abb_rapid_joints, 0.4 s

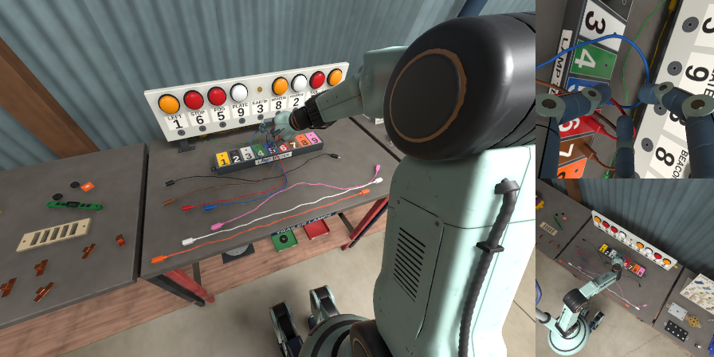R joints 11 13 104 71 32 -64, 599 2 142, 65 35 -68, 76 -17 63, 30, tips 0 -23 147, 20 11 146, -20 12 147. Torso joints 160. Base. Head -18 50. Camera 54 186 567, 61 -20 -76, -31 -95 0
MoveAbsJ [11.3,12.8,104.0,70.8,31.8,-64.5], vmax, fine, tool0;
g_MoveTo 30.1;
Set_thumb [0.0,-23.0,147.0];
Set_index [19.7,11.5,146.5];
Set_middle [-20.2,11.9,146.7];
Set_torso [160.5];
Set_base [0.0,0.0,0.0];
Set_head [-18.3,49.7];

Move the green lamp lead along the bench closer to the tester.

MoveAbsJ [-7.4,8.0,113.5,82.2,5.2,-44.1], vmax, fine, tool0;
g_MoveTo 29.9;
Set_index [19.6,10.8,146.6];
Set_middle [-19.7,11.8,146.6];
Set_base [-0.1,-0.2,0.0];
Set_head [-18.2,49.6];
